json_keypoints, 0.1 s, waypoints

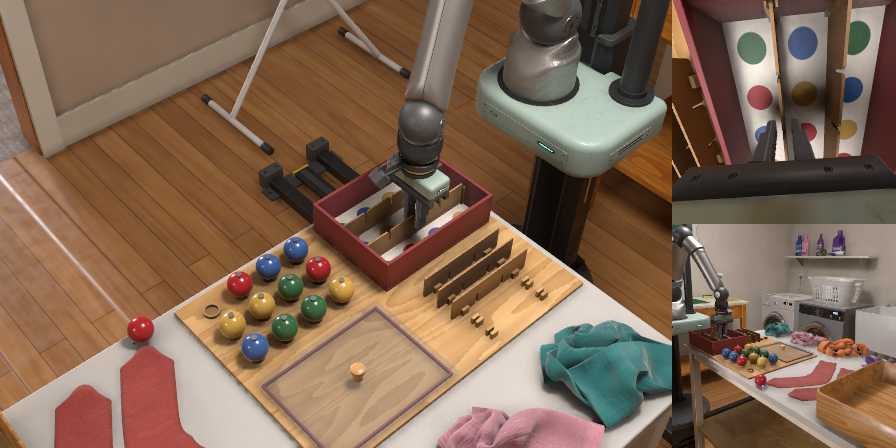R 475 92 58, 0 0 -100, 0 -100 0, 18. Base. Camera 1362 920 1275, -45 -53 -72, -76 65 -1
{"arm": {"points": [475.3, 91.8, 177.7, 475.1, 111.0, 57.8, 475.2, 73.0, 57.7]}, "base": [0.0, 0.0, 0.000]}

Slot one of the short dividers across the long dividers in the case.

{"arm": {"points": [473.8, 104.9, 213.9, 473.8, 124.0, 93.9, 473.9, 86.0, 93.9]}, "base": [0.0, 0.7, 0.000]}
